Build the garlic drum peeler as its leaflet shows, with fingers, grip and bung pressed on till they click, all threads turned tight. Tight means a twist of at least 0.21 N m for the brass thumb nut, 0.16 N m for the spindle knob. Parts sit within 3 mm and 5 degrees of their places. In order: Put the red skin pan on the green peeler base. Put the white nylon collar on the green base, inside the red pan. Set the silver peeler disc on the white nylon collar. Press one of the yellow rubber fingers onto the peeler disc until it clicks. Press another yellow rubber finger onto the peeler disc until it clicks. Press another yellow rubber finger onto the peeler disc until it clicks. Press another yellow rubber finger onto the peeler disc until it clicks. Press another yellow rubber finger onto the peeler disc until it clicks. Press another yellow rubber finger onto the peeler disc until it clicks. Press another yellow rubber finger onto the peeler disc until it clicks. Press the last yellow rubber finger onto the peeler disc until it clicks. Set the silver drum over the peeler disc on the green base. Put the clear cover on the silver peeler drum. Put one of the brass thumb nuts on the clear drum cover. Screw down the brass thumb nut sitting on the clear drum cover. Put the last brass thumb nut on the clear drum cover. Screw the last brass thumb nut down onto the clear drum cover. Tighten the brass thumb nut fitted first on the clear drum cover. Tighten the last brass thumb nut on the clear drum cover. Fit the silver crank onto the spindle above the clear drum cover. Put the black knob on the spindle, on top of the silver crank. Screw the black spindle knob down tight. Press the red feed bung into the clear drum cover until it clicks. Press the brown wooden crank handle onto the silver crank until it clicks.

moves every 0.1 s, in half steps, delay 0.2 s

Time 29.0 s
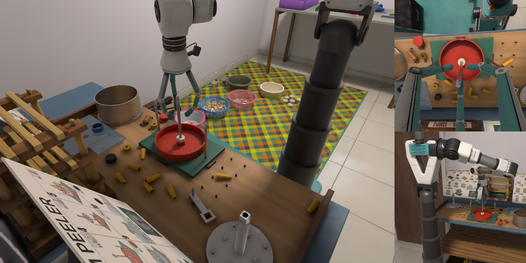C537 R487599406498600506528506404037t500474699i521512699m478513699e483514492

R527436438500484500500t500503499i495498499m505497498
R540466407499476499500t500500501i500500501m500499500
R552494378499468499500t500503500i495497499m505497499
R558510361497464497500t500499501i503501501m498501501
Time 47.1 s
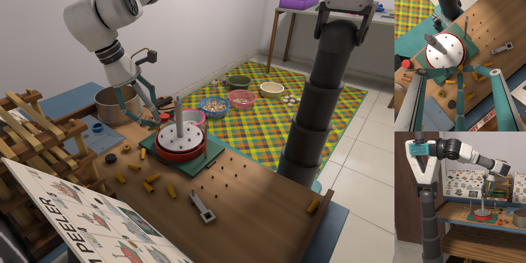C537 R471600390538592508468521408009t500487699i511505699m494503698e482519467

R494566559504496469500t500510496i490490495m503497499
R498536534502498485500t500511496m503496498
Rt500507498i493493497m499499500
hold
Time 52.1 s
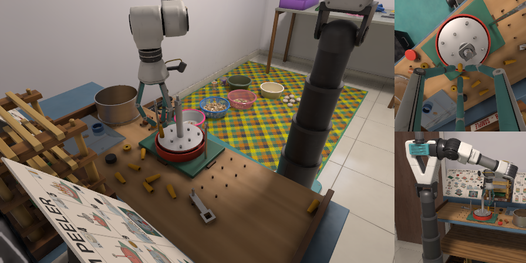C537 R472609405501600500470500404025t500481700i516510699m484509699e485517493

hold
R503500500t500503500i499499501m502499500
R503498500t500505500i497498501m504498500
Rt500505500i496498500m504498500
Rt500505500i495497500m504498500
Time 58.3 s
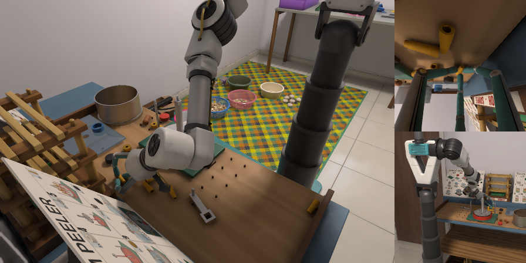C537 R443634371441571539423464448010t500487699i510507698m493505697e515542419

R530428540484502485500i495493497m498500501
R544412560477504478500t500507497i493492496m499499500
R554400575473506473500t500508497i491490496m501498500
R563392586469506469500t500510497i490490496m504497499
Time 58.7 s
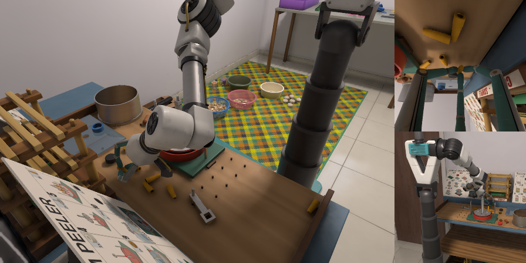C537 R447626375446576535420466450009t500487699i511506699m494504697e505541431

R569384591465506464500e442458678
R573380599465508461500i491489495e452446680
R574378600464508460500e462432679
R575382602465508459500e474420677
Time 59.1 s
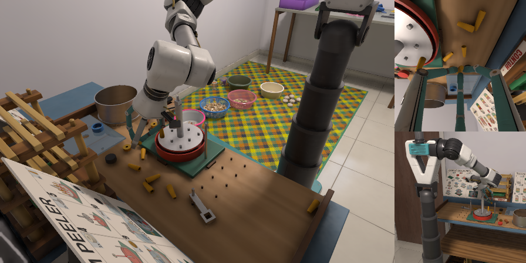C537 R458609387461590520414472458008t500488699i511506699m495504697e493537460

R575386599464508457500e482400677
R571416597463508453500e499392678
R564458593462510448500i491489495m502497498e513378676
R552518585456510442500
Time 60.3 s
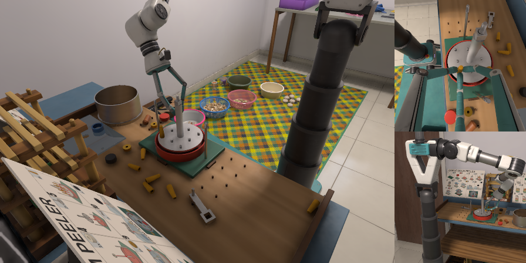C537 R484612422538581456408528473008t500488699i511506699m494503697e495504522

R504504502
hold
Ri493493497m505498498
Rt500504498i496496498m501500499
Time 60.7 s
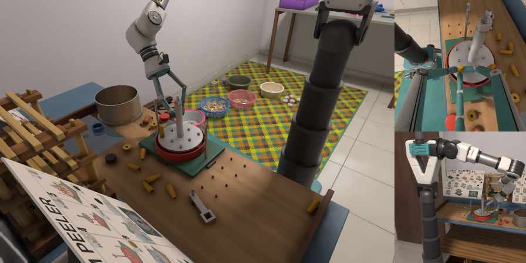C537 R485614423541578453409531473010t500487699i511506699m492504698e495506522

Rm499501500
R503502500t500505498i495494497m499500500
R503504500t500507498i493493497m504498499
Rt500504499i496495498m501500500
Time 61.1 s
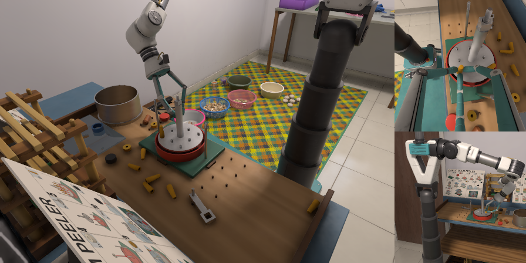C537 R485614423541578453409531473010t500487698i511507699m492504697e495506522

Rm499501500
Rt500505499i495494498m500501500
Rt500507498i493493497m504498499
Rt500504499i496495498m501500500
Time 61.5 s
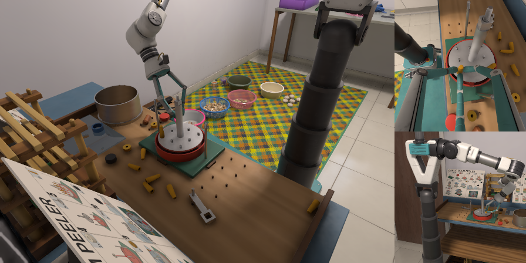C537 R485615423541578453409531473010t500487698i511507699m492504697e495507522

Ri495494498m499500500
R503502500497500503500t500506498i494493497m500500499
R504504502494500505500m502499499
R504506502491500508500t500504499i496495499m500500501
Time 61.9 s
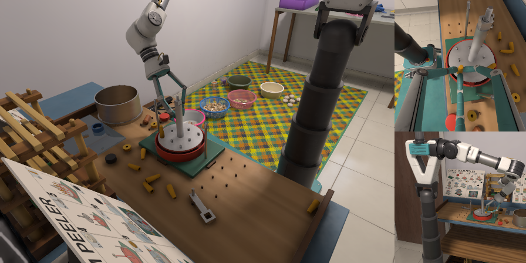C537 R485615423541578453409531473010t500487699i511507699m493504697e495507522

R504508502489500512500m499501501
R504514502491500511500t500505498i495494498m500499500
R506520500492500510500t500504499i495495498m501499500
R504522499m500499500
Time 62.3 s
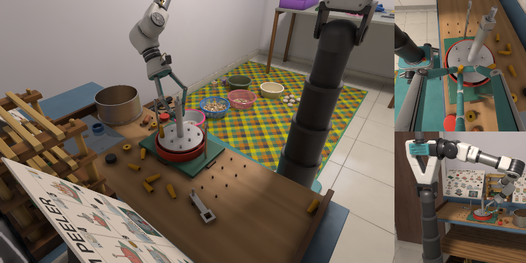C537 R485616423537578449408525472010t500487699i512507699m493505697e496505523

R504518499i495494498m499501500
R503512500t500505498i494493497m501500499
R503506500500500500500t500507498i493493497m504498499
Rt500504499i496495498m500500501
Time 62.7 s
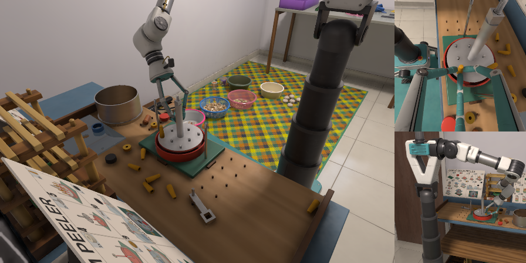C537 R485619423535577447407522471010t500487699i512507699m492504697e497506524

Rm498501501
Rt500505498i494494497m500500499
Rt500507498i492493497m503498499
Rt500503499i496497499m502499500
Rt500500501i500500501m499500501
Rt500499500i501500500m498501500
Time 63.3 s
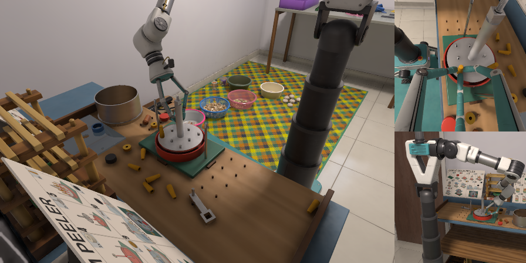C537 R485619423535577447407522471010t500487699i512507699m493504697e497507523

Rt500498500i501501500m497502501
Rt500498499i502501499m497502500
Rt500497500i503501500m497502500
Rm496503500
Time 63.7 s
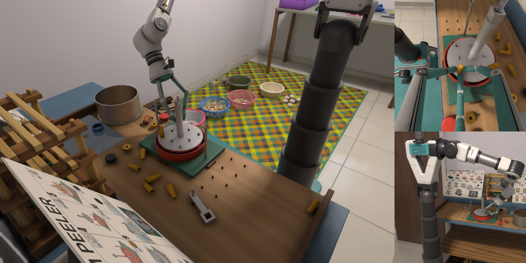C537 R485619423535577447407522471013t500485699i513508699m492505698e497507523

Rt500498500i502501500m495503501
R504496499503500500500t500498500i501501500m496502501
R504492496508502503500m497501501
R507478493521506508500t500499501m498501501
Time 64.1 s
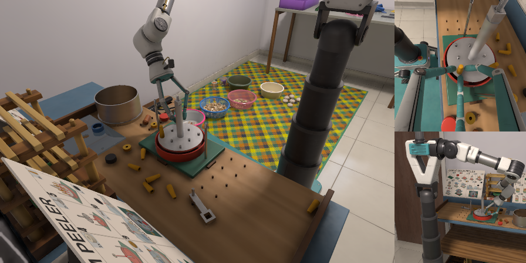C537 R485619423535577447407522471021t500482699i516509699m487508698e497507523

R513462488537512515500
R519448483551518521500
R521450478564524529500
R517458477570528536500
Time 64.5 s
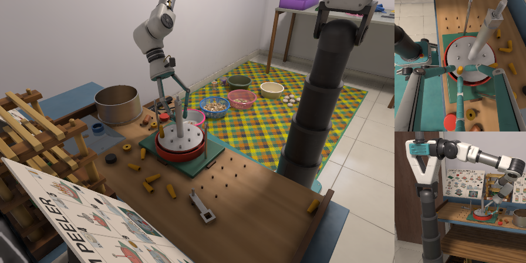C537 R485617423531583454406522475025t500480700i516509699m484509699e495504523

R510472481564530539500
R504484483553526535500
R500492492536518525500
R502498496
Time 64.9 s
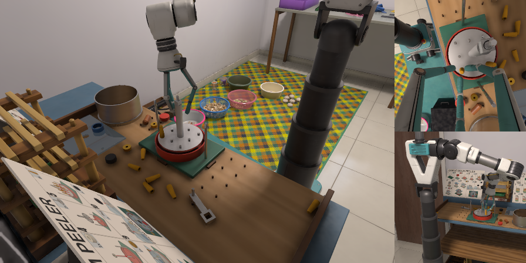C537 R487610421512598485401511494025t500480700i516509699m484510699e495512518

R500500500508504506500
R504502502
hold
hold
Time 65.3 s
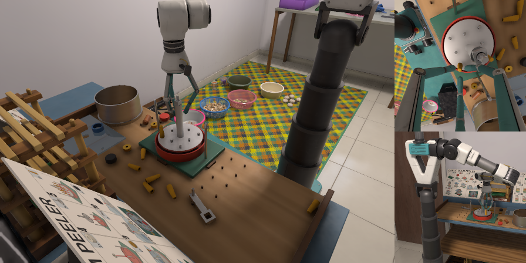C537 R486609421501600500400501503025t500480700i516509699m484510699e495521511

R503500500t500506500i496498500m504498500
R503498500
R504498499t500506499i496498500m504497500
Rt500506500i496498500m504497500
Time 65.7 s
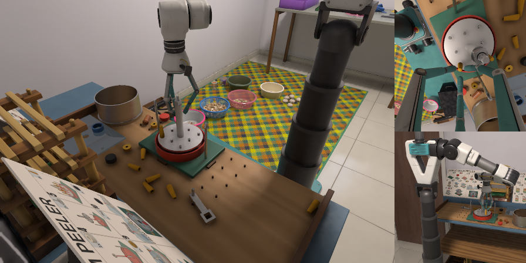C537 R486610421500600500400500503020t500484700i514508699m486508699e495521511

R504502499t500505500m504497500
R503504500t500505500i496498500m504498500
R503506500t500505500i497498500m504498500
R503506500t500505500i497498500m504498500
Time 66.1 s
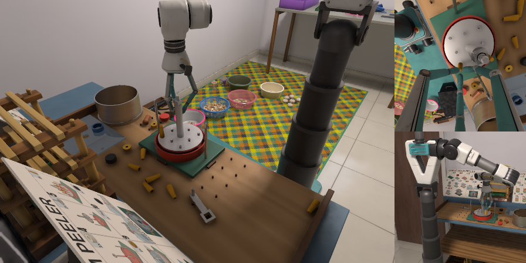C537 R486609421500600500400500503007t500492700i510506699m491505699e495521511

R503508500i497498500m504498500
R503510500i496498501m505497500
R503514500i496497500
R504516502t500504499i497498499m504497498
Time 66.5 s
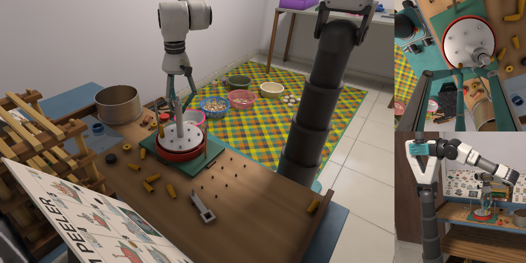C537 R486610421500600500400500503000t500495700i507504700m494504700e495521510

R503518503t500510497i490494495m511493495
R504520504
R503520503
hold
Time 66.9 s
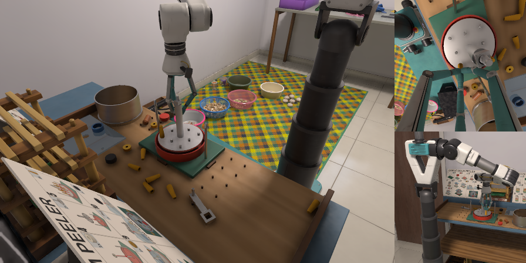C537 R486611421500600500400500503000t500497700i506505700m495504700e495522510

Rt500508497
hold
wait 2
R504512502t500506498i492494497m509494496
R504504502t500498499i499498498m501498497
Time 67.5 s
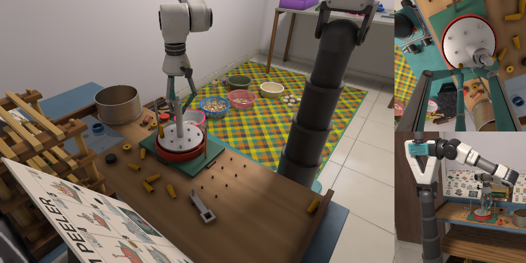C537 R486611421500600500400500503000t500496699i506504700m495504700e495522511

R504488502t500489500i506503500m493503499
R504466499t500487501i509504500m490504500
R502430490500502500500t500490501i508505501
R500402482501504501500i504502500
R485386465504506502500t500499500m499501500
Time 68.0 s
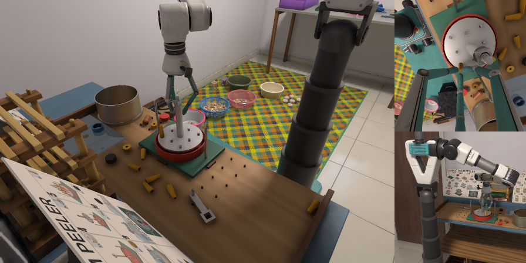C537 R486610422500600500400500503014t500486699i511507699m489507699e495521511

R466386450507508502500
R444416435514512504500
R433458426522516507500e471538378
R430520423532522512500e472540353
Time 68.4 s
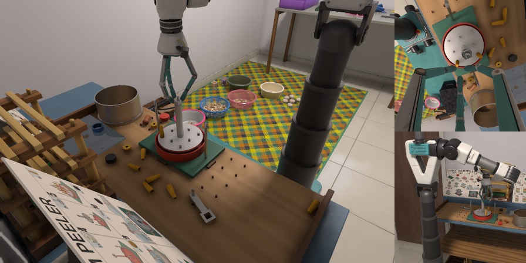C537 R484593417499600501400499506022t500482700i515509699m485509700e491518507

R433572426540526518500e475530337
R437614430547530522500e488530325
R440636436549530528500e503528315
R444642440548530529500e526534310
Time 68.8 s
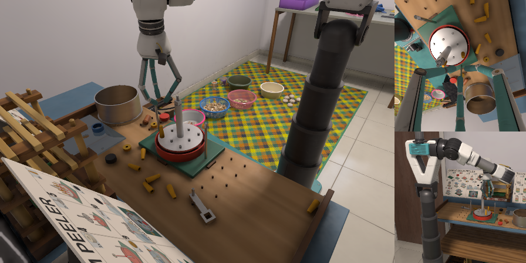C537 R472592406496598517402493517022t500482700i515509699m485509700e487525484

R449636446544526531500e541530312
R460610458535520527500e544518339
R470582470526512523500e543510375
R481548485513506515500e528504426
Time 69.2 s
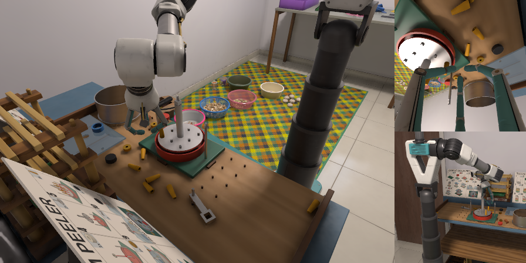C537 R462613398489589545408474529022t500482700i515509699m485509700e490531453

hold
hold
R501504501
R503502500499500501500
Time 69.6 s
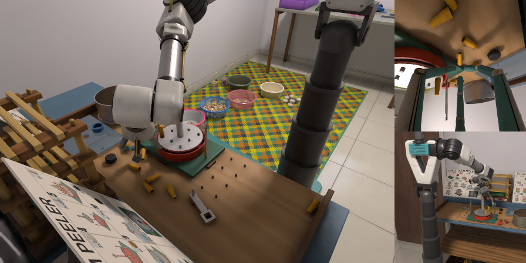C537 R457623394484581556413462530022t500482700i515509699m485509700e496532436

hold
hold
R503508503
R500518506500502503500
R498532510
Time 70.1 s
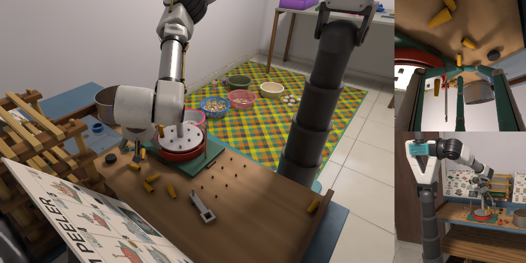C537 R457623394483581556413461531022t500482700i515509699m485509700e496533436

R498544513500504503500
R498548515
R498546513
R500536508
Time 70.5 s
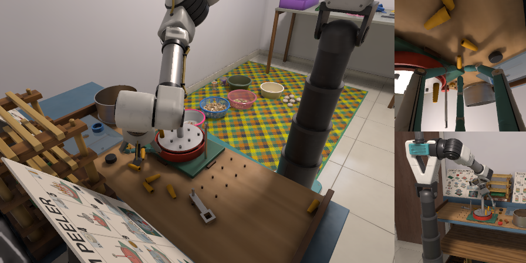C537 R456627396483581556414460532022t500482700i515509699m485509700e497534435

R501524507t500503500i498499500m503499500
R501514504t500505500i496498500m504497500
Rt500505500m504497500
R501506501t500501500i499500500m501499500
